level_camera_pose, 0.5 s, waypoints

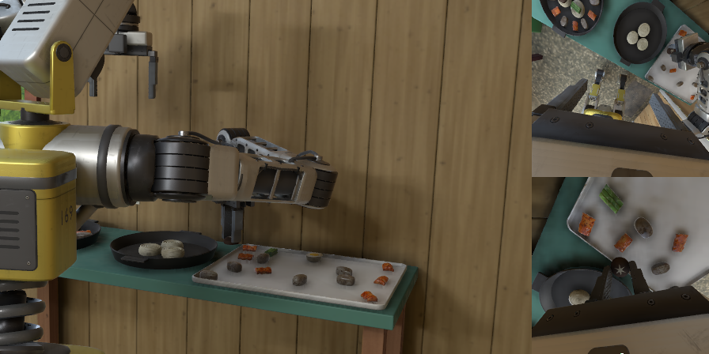R -64 362 1449, 0 100 0, 55 0 -83, 31. L -290 50 1369, 0 100 0, 100 0 -7, 110. Base. Camera 422, 1 16 99, 100 -3 0
R484590612500600500555500417031 L428513592500600500600500493110 B500500500

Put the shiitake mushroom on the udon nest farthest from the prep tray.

R453590616500600500566500425030 L427513592
